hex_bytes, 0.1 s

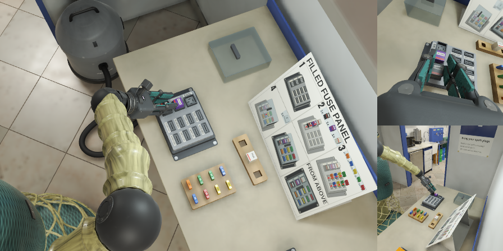R -40 1203 516, 70 66 29, 39 0 -92, 27. Camera 1297, 2 94 34, 100 -2 0

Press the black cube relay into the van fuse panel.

7E2803817800800800FE2
